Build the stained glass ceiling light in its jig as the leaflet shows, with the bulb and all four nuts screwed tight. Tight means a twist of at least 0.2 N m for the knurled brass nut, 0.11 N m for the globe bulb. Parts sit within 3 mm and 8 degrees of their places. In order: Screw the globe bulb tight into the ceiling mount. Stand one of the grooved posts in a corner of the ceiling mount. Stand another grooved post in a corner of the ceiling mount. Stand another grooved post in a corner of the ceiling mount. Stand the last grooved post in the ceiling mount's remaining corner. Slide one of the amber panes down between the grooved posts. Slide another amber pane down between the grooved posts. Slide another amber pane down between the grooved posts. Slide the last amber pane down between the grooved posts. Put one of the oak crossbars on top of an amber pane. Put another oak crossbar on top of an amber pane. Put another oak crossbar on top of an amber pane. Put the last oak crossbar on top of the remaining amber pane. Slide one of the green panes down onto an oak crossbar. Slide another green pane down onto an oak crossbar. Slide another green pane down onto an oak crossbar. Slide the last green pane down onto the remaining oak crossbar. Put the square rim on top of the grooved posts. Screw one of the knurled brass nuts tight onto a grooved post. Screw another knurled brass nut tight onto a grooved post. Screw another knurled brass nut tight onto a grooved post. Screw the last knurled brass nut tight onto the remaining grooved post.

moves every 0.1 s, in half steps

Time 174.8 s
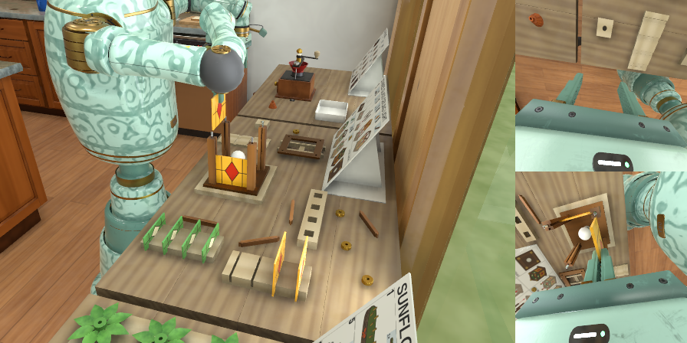C531 R475601519500600500404500527003e483557448 L488609625500600501464501407064e433553671

R500518500
R498518499e497524501
R498514499
R500510500
R500510500
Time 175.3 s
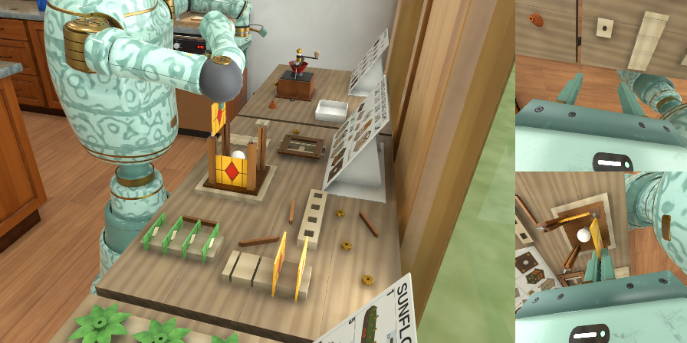C531 R475606519500600500404500527003e482562448 L488609625500600501464501407064e433553671

R500510500
hold
R498500499
hold
hold
